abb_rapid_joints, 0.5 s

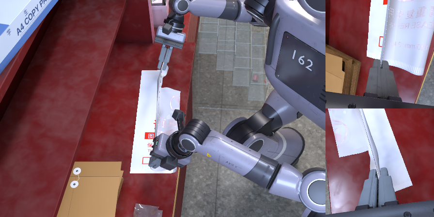R joints -42 25 60 122 78 -82 109, 239 -490 56, 57 21 -80, 64 -72 26, 6. L joints 60 -14 -72 62 46 -63 113, 484 -198 59, 30 -47 -83, -59 59 -55, 2. Torso joints 17. Camera 757 307 968, -34 -54 -77, -80 60 -7
T_ROB_R: MoveAbsJ [-42.2,25.0,60.1,122.4,77.7,-81.8,108.8], vmax, fine, tool0;
T_ROB_R: g_MoveTo 5.9;
T_ROB_L: MoveAbsJ [60.4,-13.8,-71.6,61.6,45.6,-63.1,112.8], vmax, fine, tool0;
T_ROB_L: g_MoveTo 1.5;
Set_torso [16.8];

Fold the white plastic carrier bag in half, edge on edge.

T_ROB_R: MoveAbsJ [-41.0,25.8,57.9,120.8,74.6,-80.3,109.6], vmax, fine, tool0;
T_ROB_R: g_MoveTo 0.0;
T_ROB_L: MoveAbsJ [60.0,-15.6,-71.6,57.0,45.3,-59.7,110.7], vmax, fine, tool0;
T_ROB_L: g_MoveTo 0.0;
